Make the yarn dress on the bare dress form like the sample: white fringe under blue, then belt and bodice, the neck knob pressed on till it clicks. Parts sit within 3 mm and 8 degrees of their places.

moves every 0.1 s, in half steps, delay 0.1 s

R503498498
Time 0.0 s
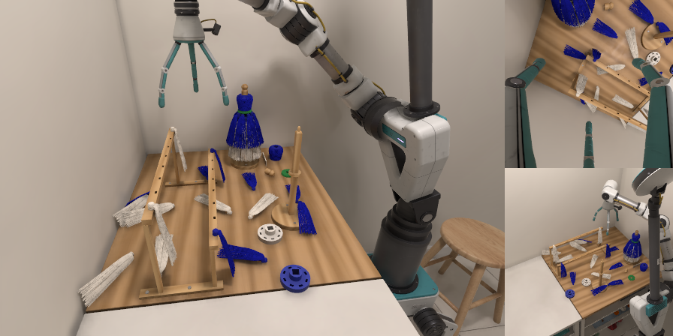C529 R460554448500600500514500401175t500404700i583548700m417548700e536508494

R503500498
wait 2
Re495502496
Re495498496
R503498498e495494496
Re495494496
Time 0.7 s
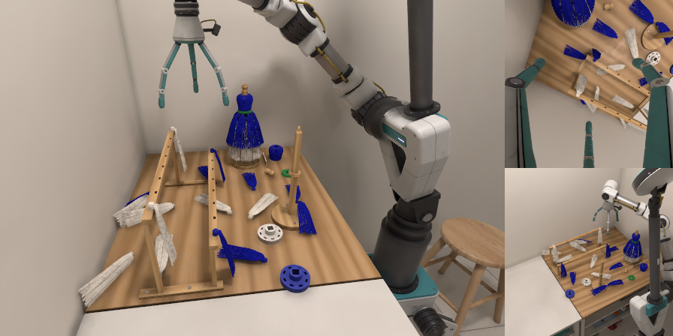C529 R460554448500600500514500401175t500404700i583548700m417548700e536507494

Re495492496
Re496492498
R502500499e496488498
Re498488497
R502500499e498484497
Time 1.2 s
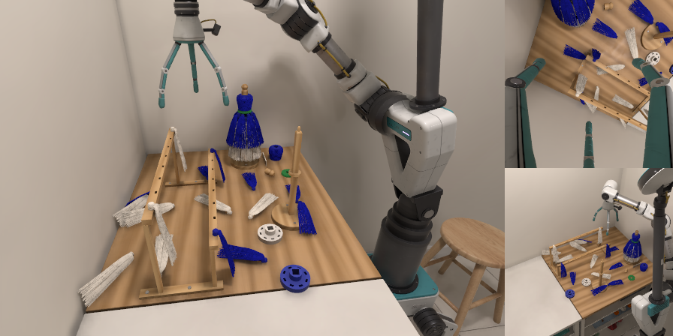C529 R460554448500600500514500401175t500404700i583548700m417548700e537503494

Re498484497
Re499482498
Re499480498
Re499478498
Re500478496
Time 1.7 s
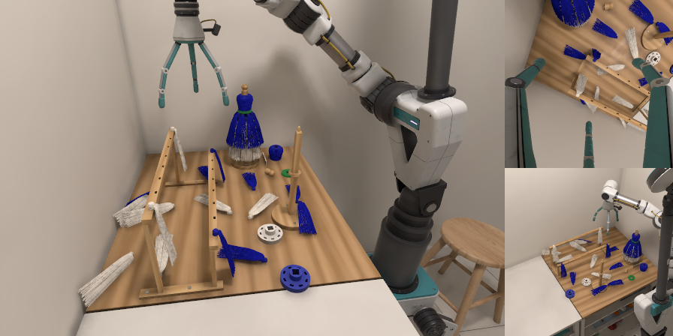C529 R460554448500600500514500401175t500404700i583548700m417548700e538498495

Re500478496
Re500478496
Re499476498
Re499474498
Re500472496
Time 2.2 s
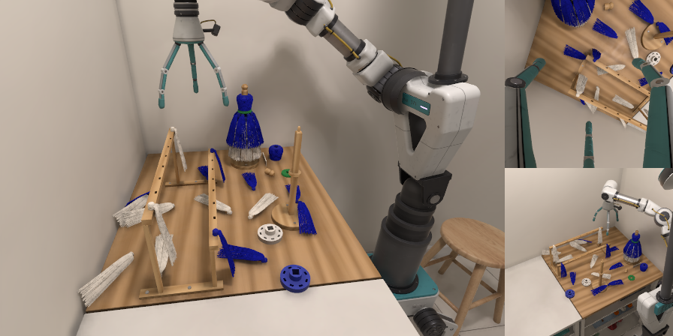C529 R460555448500600500514500401175t500404700i583548700m417548700e539494495

Re500474496
Re498476497
Re496476498
Re499474498
Re498472497
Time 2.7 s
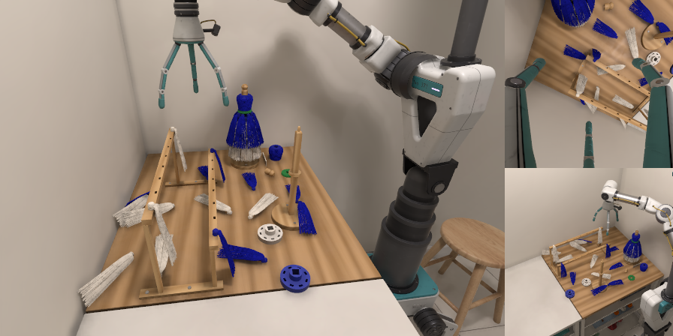C529 R460554448500600500514500401175t500404700i583548700m417548700e540486495

Re498472497
Re498472497
R503498498e496472498
Re496472498
Re496472498
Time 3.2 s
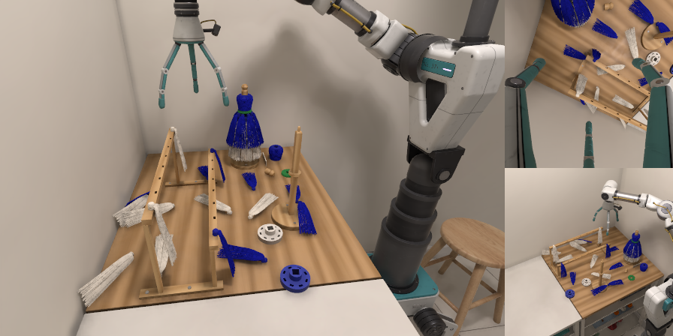C529 R460554448500600500514500401175t500404700i583548700m417548700e540480494

Re496472498
R503498498e495472498
Re495472498
Re495472498
Re494472497
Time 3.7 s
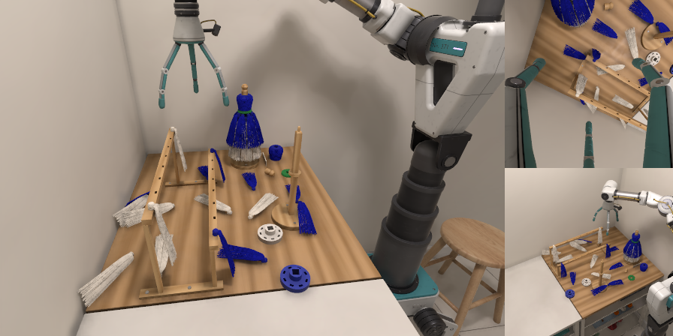C529 R460554448500600500514500401175t500404700i583548700m417548700e540474494

R503496498e494472497
Re492474498
Re492474498
Re492474498
Re492474498
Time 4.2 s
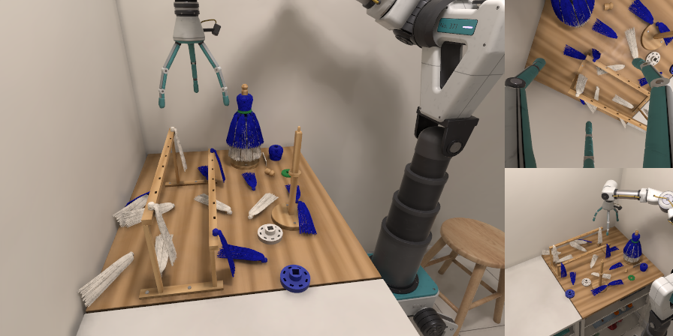C529 R460554448500600500514500401175t500404700i583548700m417548700e539466494

Re492474498
Re491474496
Re491474496
Re491476496
Re491476496
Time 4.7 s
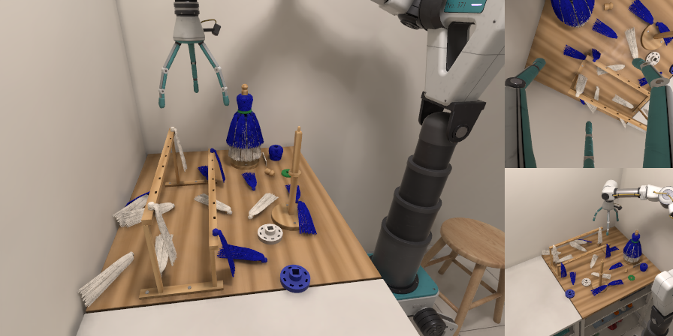C529 R460554448500600500514500401175t500404700i583548700m417548700e538460494

Re491476496
Re491478496
R503496498e491482496
Re492486498
Re494488497
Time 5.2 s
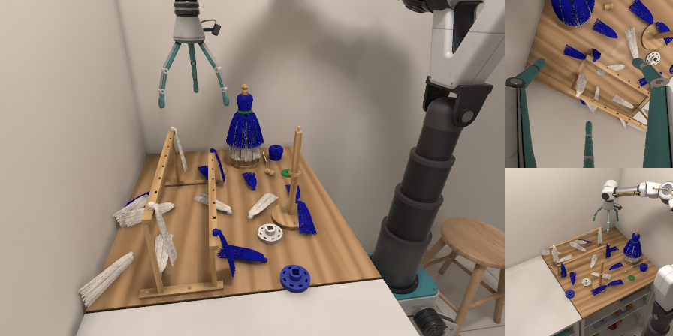C529 R460554448500600500514500401175t500404700i583548700m417548700e536455493

Re494490497
hold
Re495494496
hold
Re495494496
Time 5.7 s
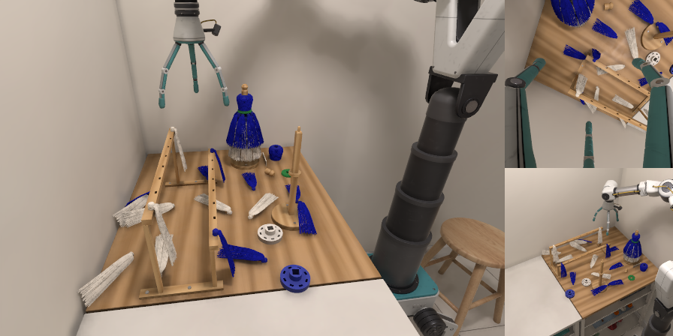C529 R460555448500600500514500401175t500404700i583548700m417548700e535452493

hold
R503494498
Re496502498
hold
R503496498
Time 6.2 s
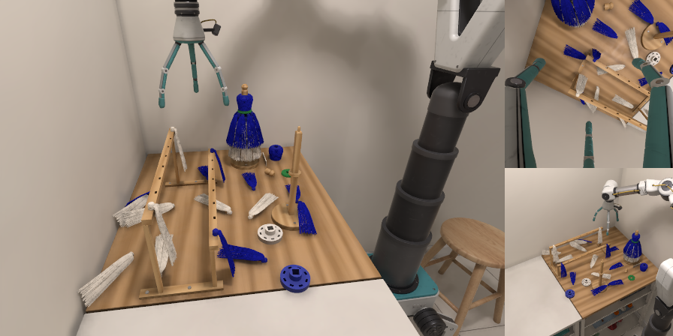C529 R460554448500600500514500401175t500404700i583548700m417548700e535450493

hold
hold
hold
R523508476500478500500t500505500i495497500m505497500e497514506
R545520449500456500500t500511500i491495500m509495500e494528517
R569536419500428500500t500512500i490494500m510494500e492536514
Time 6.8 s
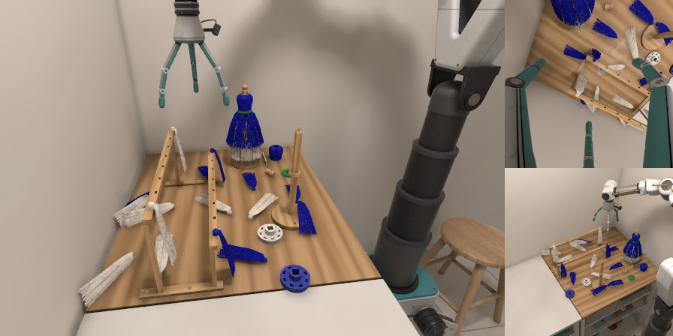C529 R460554447500600500516500401175t500405700i582547700m418547700e535450493

R582544401501412502500t500511500i491495500m509495500
R593550388499400503500t500511500i490495500m510495500
R599552382498394501500t500511500i491495500m509495500e495528466
R600552381498392501500t500511500i491495500m509494500
R599552382500394500500t500511500i491494500m509494500
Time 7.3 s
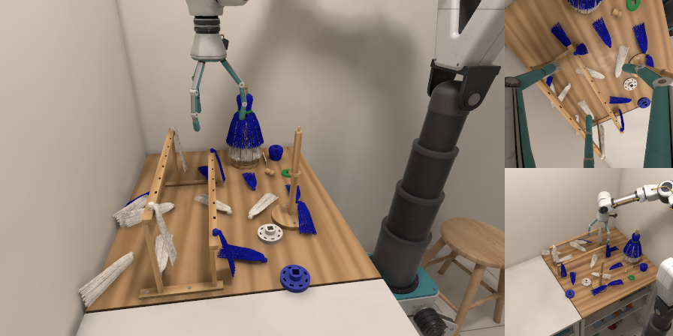C529 R476564429500600500567500426137t500426700i565538700m435538700e534455492

R590548391500404500500t500511500i491494500m510494500e500532447
R580544406500416500500t500511500i490494500m510495500
R553526435498442501500t500511500i490495500m510495500
R533514465t500511500i490495500m510494500
Rt500511500i490494500m510494500
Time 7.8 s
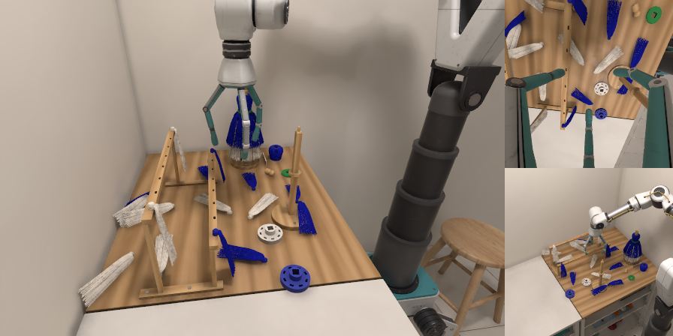C529 R492573410500600500598500480101t500444700i550529700m450529700e534460482

Rt500512500i490494500m510494500
Rt500512500i490494500m510494500
R502498499t500512500i490494500m511494500
Rt500512500i489494500m511494500
Rt500506500i490494500m505497500
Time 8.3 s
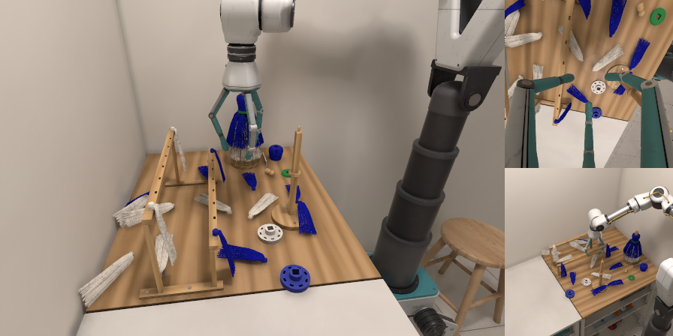C529 R494574408500600499599500485060t500465700i532519700m468518700e533461482

R503496498t500504500i495497500m505497500
Rt500505499i495497499m506497499
Rt500514497i486492496m516491496
Rt500499500i499500500m501499500
Rt500495501i504502501m496502501
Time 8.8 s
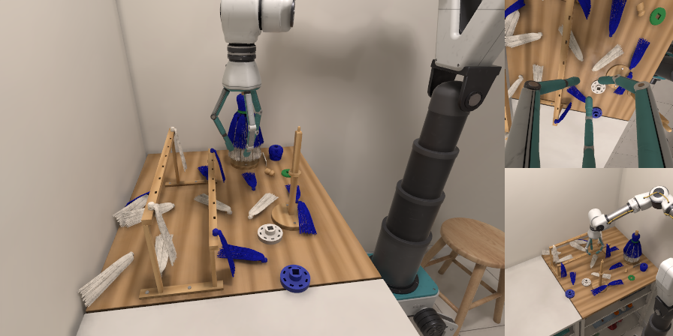C529 R494574408500600499599500485035t500477699i521512698m479512698e533461482

hold
hold
hold
B500502501
B500509504
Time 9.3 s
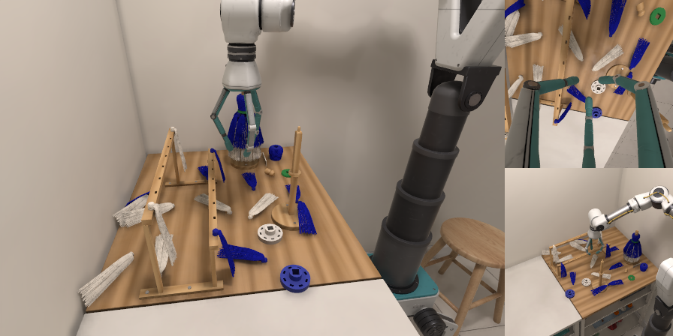C529 R494574408500600499599500485043t500472700i524514699m476514699e533461482

B500520508
R504498491502500499500 B501532512
B501542516
B501550520
B500557523
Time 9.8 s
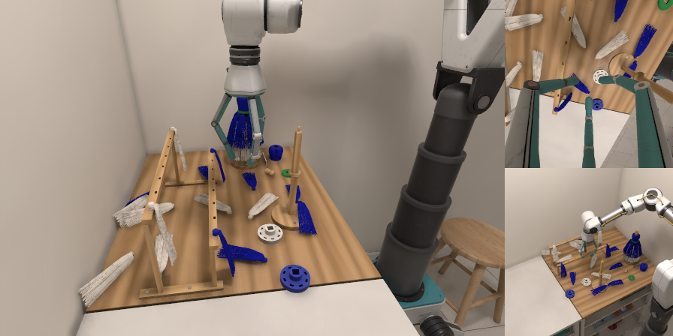C529 R497573392500600499599500488043t500472700i524514699m476514699e534461465

B500562525
B500565527
B501567528
B501568528
B500568528
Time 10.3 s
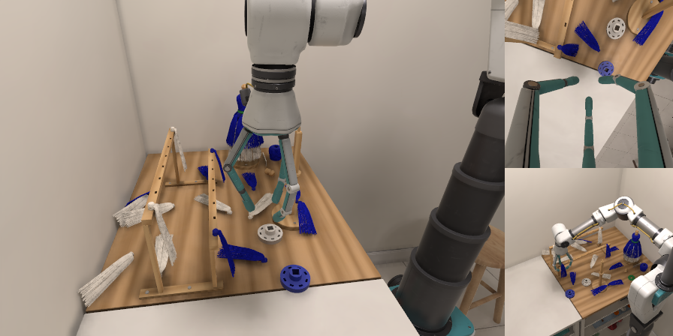C529 R508573345500600500600500498043t500472700i524514699m476514699e538461422

B500566527
B500561525
B501555523
B500547520
B501539516
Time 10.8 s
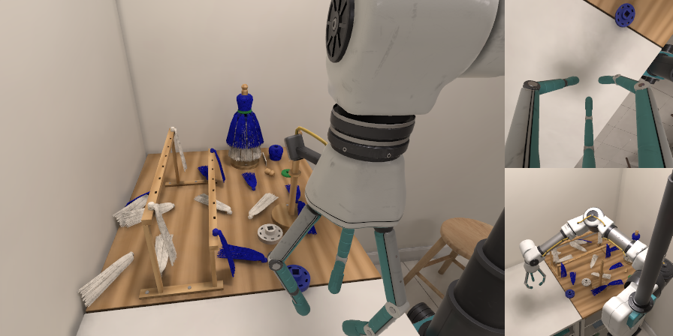C529 R524574299500600500600500508043t500472700i524514699m476514699e546461380

B500529512
B500519508
B500508503
hold
hold
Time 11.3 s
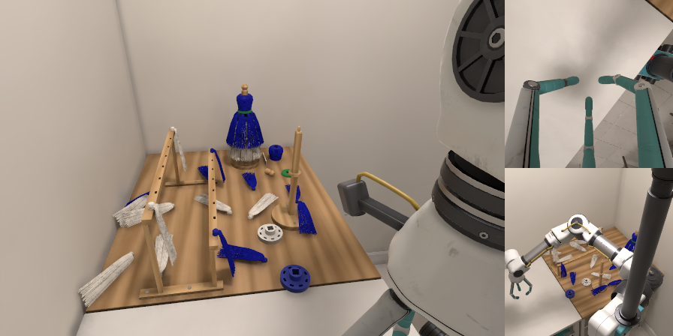C529 R532573280500600500599500511043t500472700i524514699m476514699e550461364

hold
hold
hold
hold
hold
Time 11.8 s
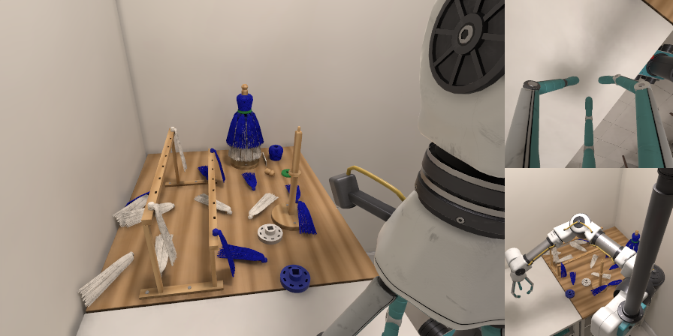C529 R531573282500600500599500511043t500472700i524514699m476514699e550461364

hold
hold
hold
R497508536500508500500
R491520577500516500500
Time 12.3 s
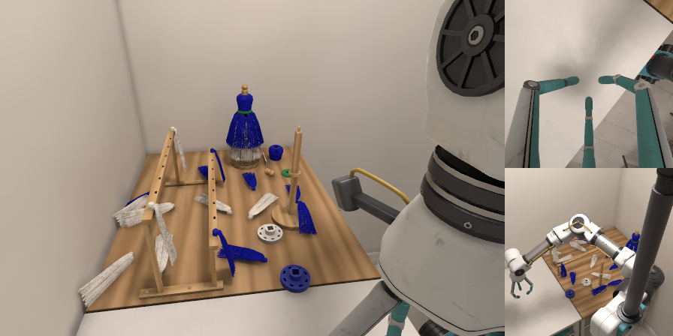C529 R531573282500600500599500511043t500472700i524514699m476514699e550461363

R482532623500524500500e471486595
R477540651500530500500e469492619
R476546668500532500500e468512642
R477548674500534500500e471538659
R476550677500534500500e479554666
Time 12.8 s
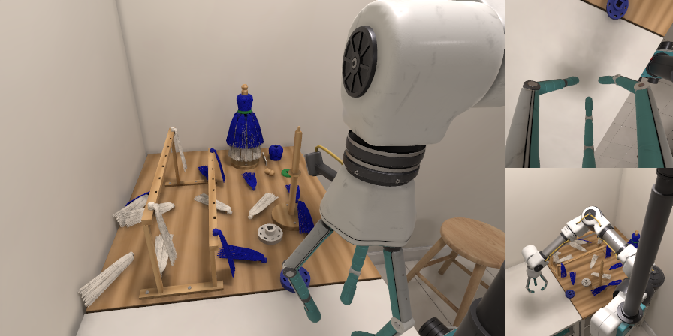C529 R526581307500600500600500494043t500472700i524514699m476514699e544459381

R475550675502536499500e493562674
R475548675502536499500e505558663
R477548674502536499500e517560663
R475548675500534500500e530556658
R475550675500534500500
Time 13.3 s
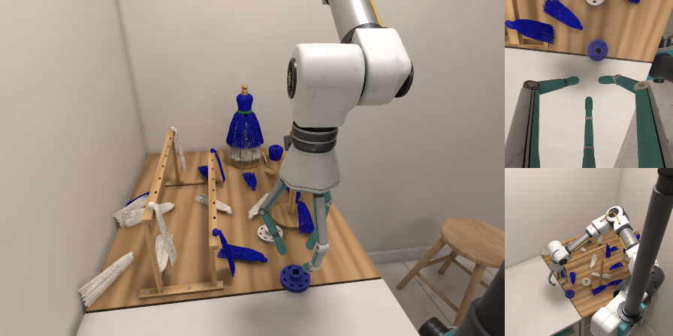C529 R519592345500600500595499468043t500472700i524514699m476514699e544472421

R475554675501534502500
R476558672503536501500e552550624
R479564666503534501500
R480570656501532502500
R485566623501526502500
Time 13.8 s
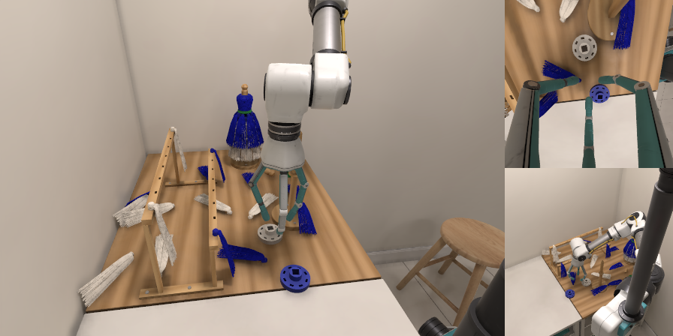C529 R514602376501600500586500448043t500472700i524514699m476514699e551479442

R492558587501518502500
R497536548
hold
R501504506
R503500501
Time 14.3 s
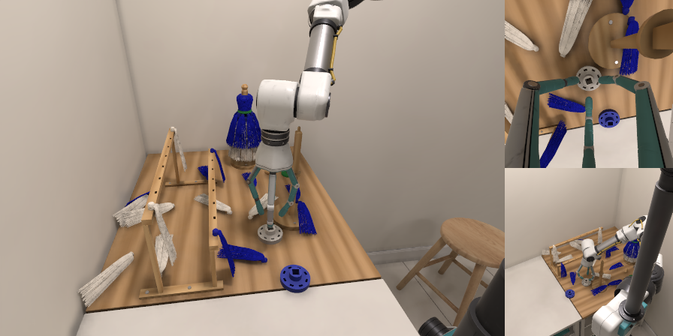C529 R512612391500600500580500440043t500472700i524514699m476514699e556484451

hold
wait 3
R502496496
R504496495
hold
hold
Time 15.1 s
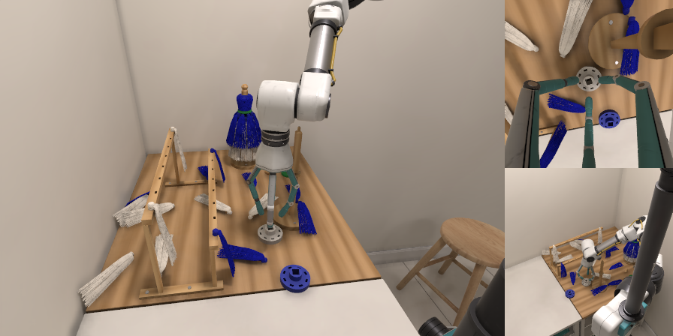C529 R512612390500600500580500440043t500472700i524514699m476514699e556484450

hold
hold
R500514500500502500500
R500532500
R500546500
R500548500t500503500i498499500m502499500
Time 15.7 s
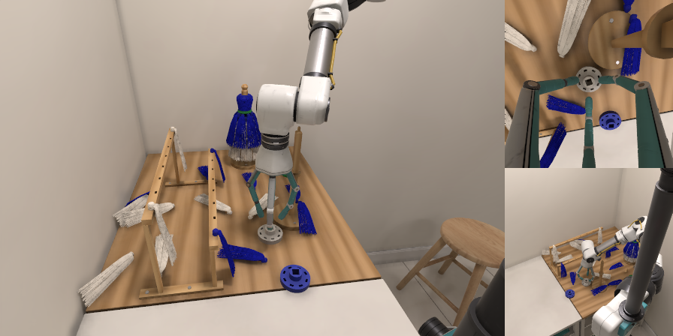C529 R512615390500600500580500440043t500472700i524514699m476514699e555485450

R502540499t500504499i495497499m505497499
R503528501t500502500i498499500m502499500
Rt500504499i495497499m505497499
R503506501t500500501i501501501m499501501
hold
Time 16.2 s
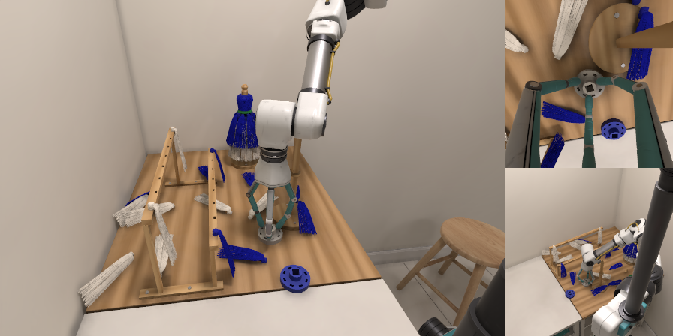C529 R512622390500600500580500440033t500477699i520511699m480511699e555490447

Rt500501501i499500501m501499501
Rt500506500i496497500m504497500
Ri495497500m505497500
Rt500502499i498499499m502499499
Rt500506498i493496498m507496498
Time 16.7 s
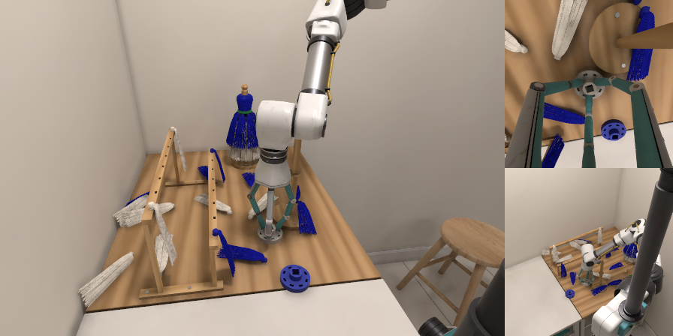C529 R512622391500600500580500439027t500481700i517510700m483510700e555490447

Rt500511496i486492495m514492495
Rt500515495i481489493m520489493
hold
R502494499
R502486499i482490493m518489493
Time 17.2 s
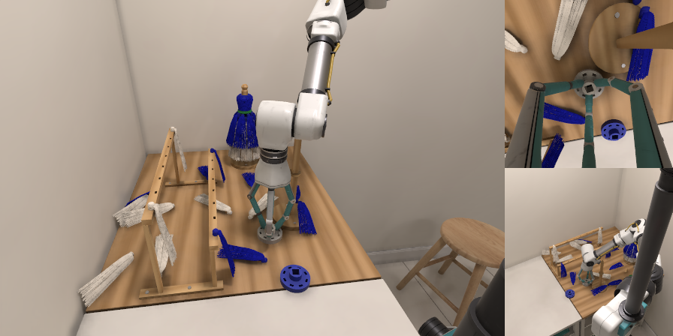C529 R512622391500600500580500439021t500483698i515509699m485509699e555490447

R503476498t500513496
R503458498
R503448498
R501454497
hold
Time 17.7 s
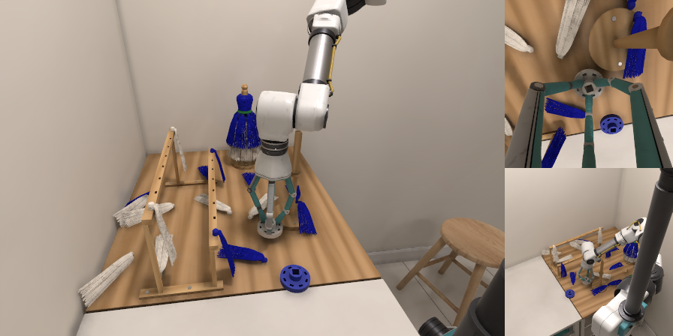C529 R512615390500600500580500439021t500483698i515509699m485509699e556487449

hold
hold
hold
R504460500499500498500e504478511
R504422502499502498500e508460523
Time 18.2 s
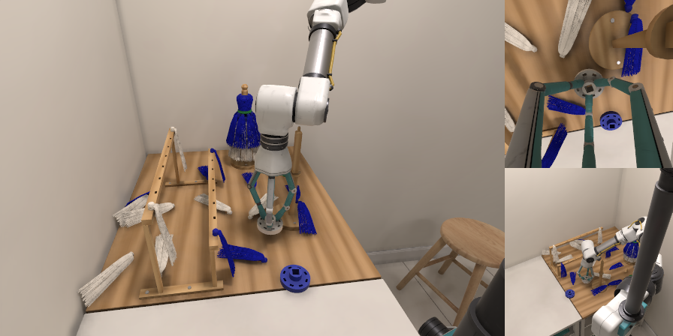C529 R512613390500600500580500439021t500483698i515509699m485509699e556486450

R504378502499504498500
R509352504
R513334506499506498500
R518326511501506497500
R520322514501506497500e544446553
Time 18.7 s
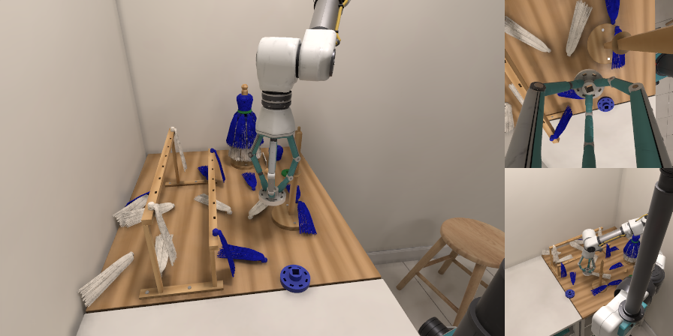C529 R513589391501600499578499437021t500483698i515509699m485509699e560477458

R524324521501506497500e548448553
R531330531e555454556
R542344541499506498500
R556374558
R567414570499506498500i481491493m518488493
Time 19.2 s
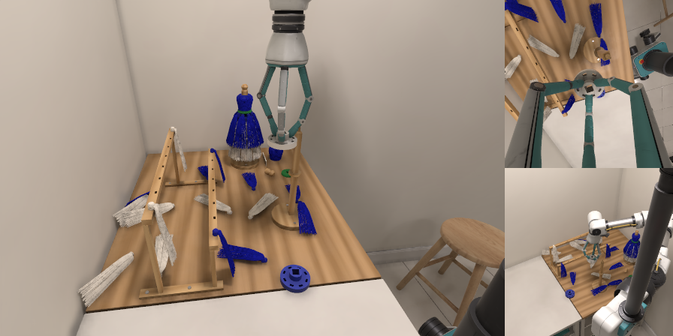C529 R519554398501600498575498434021t500483698i515509699m485509699e573467472

R564462567
R552496555
R532510532
R517510513
hold
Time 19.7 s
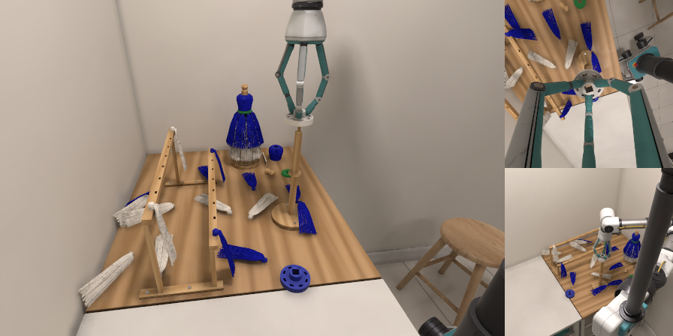C529 R527551409502600498574497433021t500483698i513509699m485509699e583470481

R504500500i485489493
hold
hold
hold
R502510496501488502500t500513496i485490494m518486492
R502522496500478504500
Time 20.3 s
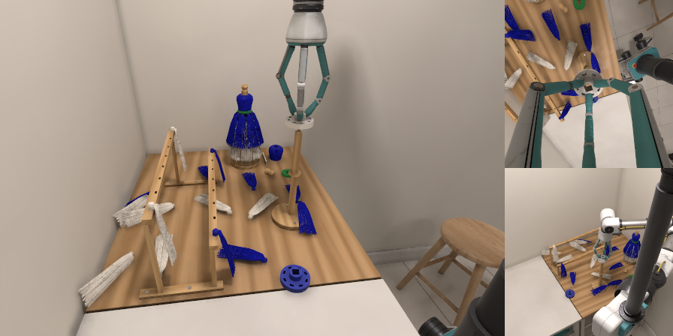C529 R528551409502600498574497433021t500483698i513509698m485509699e584470481

R504528495500478504500
R503528498
R503526498
R502524499
hold
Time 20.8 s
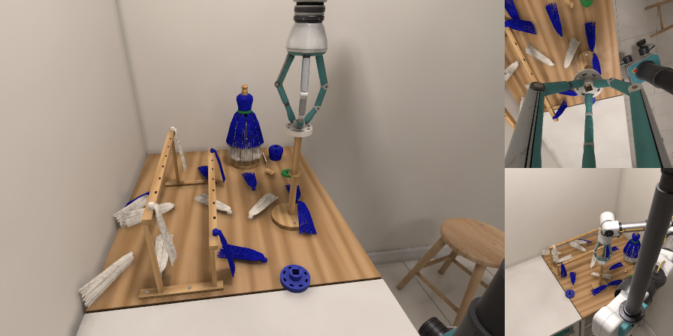C529 R528556409500600499581499441021t500483698i513509698m485509699e584471481

hold
R501502497i487489494
hold
hold
R501524497
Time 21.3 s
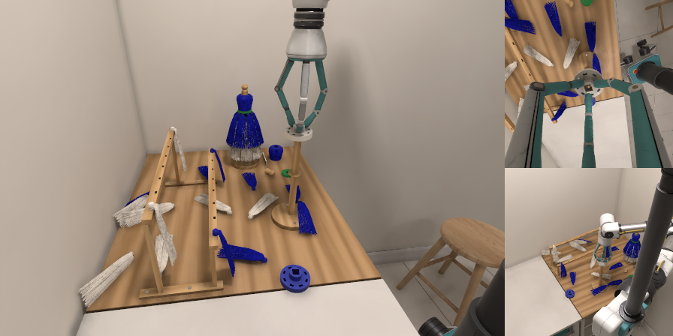C529 R528558409500600499581499441021t500483698i513509698m484509699e584472481

R500550496500498500500e493500495
R500572496
R500582496i487488495m519486492
R500584496
R500582496
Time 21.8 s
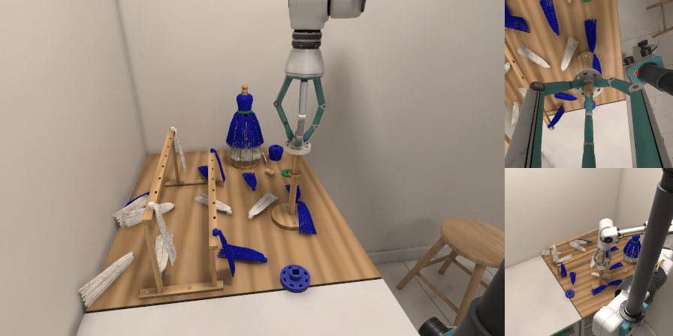C529 R528569409501600499581499441021t500483698i514509698m485508699e582472479

R501576497
R501566497
R502552499i485487493m516487492
R502536499
hold
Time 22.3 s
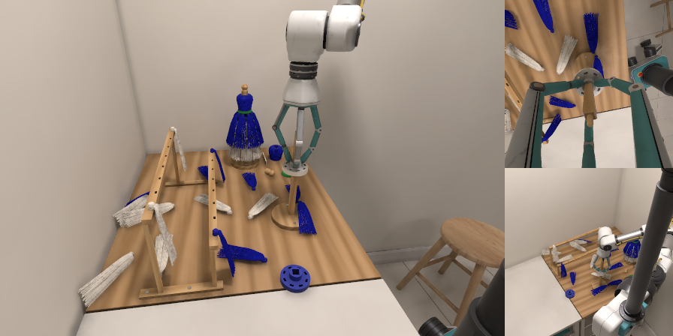C529 R528583408501600499581499442021t500482698i515509699m486508699e578474477

hold
R502506499m514488493
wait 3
R502498499
Ri484486493m513488494
hold
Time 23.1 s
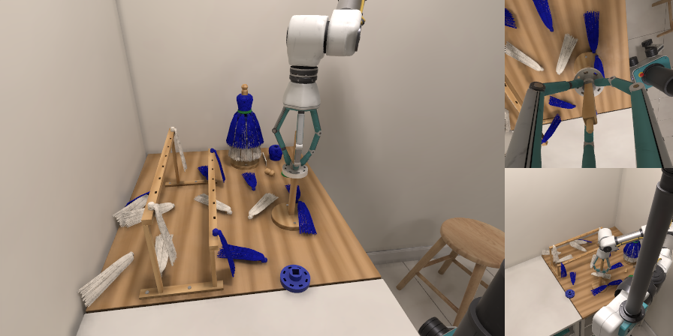C529 R528584408500600499581499442021t500482698i516509698m487507698e578475476

hold
R502498499
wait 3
Rt500510498i488490496m509492497
Rt500503499i497497499m503498499
Rt500499500i501500500m499500500
Rt500499500i501500500m499500500
Rt500499500i501500500m499500500
hold
R503494498t500497500i501501500m498501500
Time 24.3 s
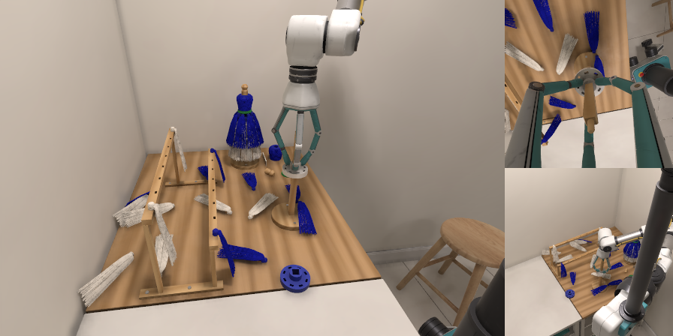C529 R527584408501600499581499442026t500480699i519510699m485508698e578475477

R503482498i502501500m497502500
R503466498
R504444500t500498500i502501500m497502500
R504424500t500498500i501501500m497502501
R503408498t500498500i501501500m497502501
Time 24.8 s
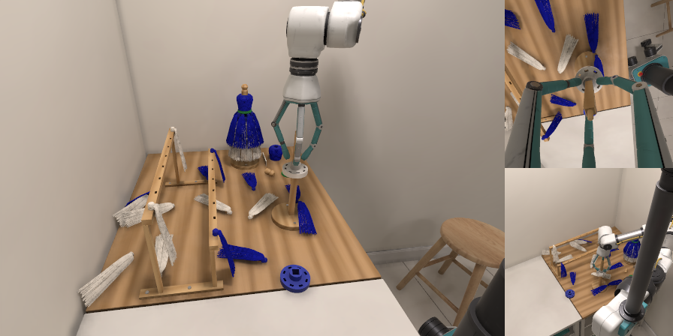C529 R527577408500600499581499442034t500476699i521511699m481511698e580474478

R503396498m497501501
R503386498i501501500
R503384501500502500500t500502500i498499500m502499500
R503404505500512500500t500503500i496498500m504498500
R501432513497526499500t500503500m504498500
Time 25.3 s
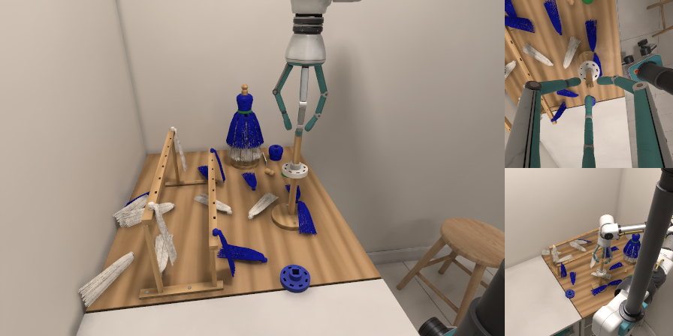C529 R527557408500600498580499440032t500477699i520511699m481511699e584471481

R499460526497550499500t500503500i496498500m504498500
R498480538493572499500t500503500i497498500
R500502548493592499500t500503500
R506522554490604499500i497498499m504498499
R510540554489610497500t500507498i490495497m510494497
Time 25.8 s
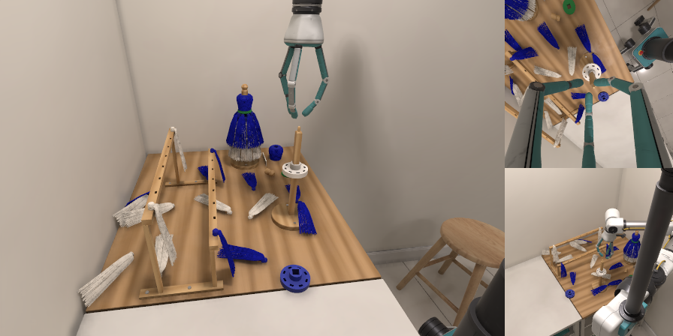C529 R527553414499600495550496414023t500482699i515509699m485509699e589472484

R513554550488612495500t500500501i499500500m501499500
R518566547487612494500t500505499i494497498m506497498e559518524
R522574543488612491500t500497501i505503502m494503502e555520520
R523578540488614491500t500498501
R525582536487614489500
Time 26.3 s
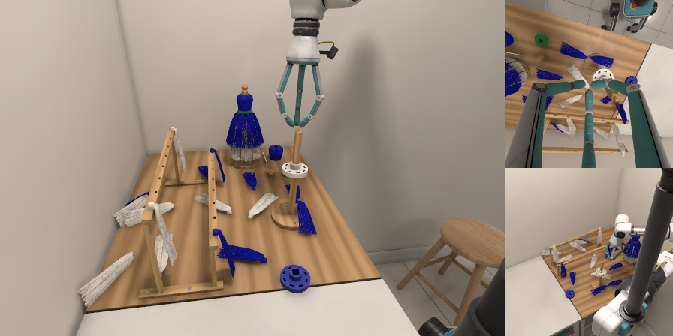C529 R529565424497599488476488404015t500484699i511507698m489507698e600475490

R527584535486614487500i502501501
R527586535486612487500
R528588533485612486500e533510509
R527590531484612484500e526504509
R527592524483612482500e512498505
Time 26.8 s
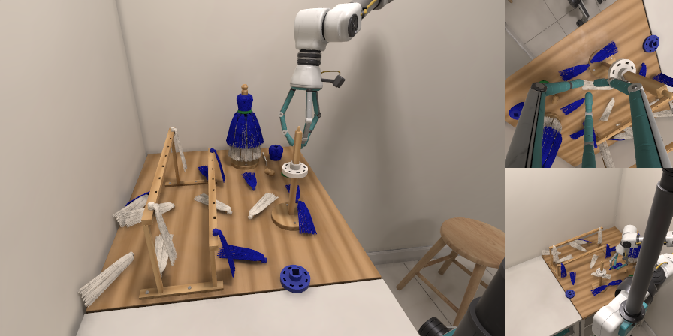C529 R533582431495598482415486449022t500482700i515509700m485508699e607477492

R525594516483612482500e490488499
R523598501485608481500
R519600485485602481500
R515598462487588482500
R510592448489574485500
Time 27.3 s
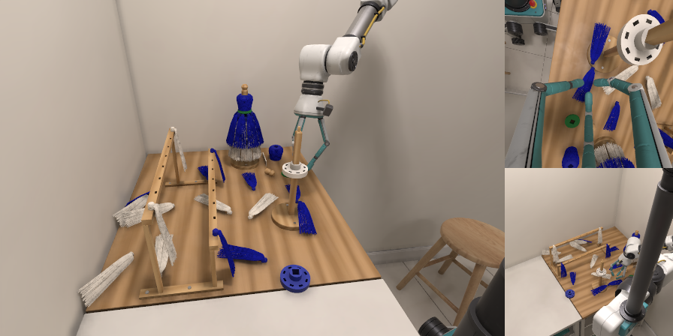C529 R537602432492597477402497521022t500482700i515509700m485508699e605477492

R505574444494552490500
R505556451496534493500
R505532468498518497500
hold
R505504493
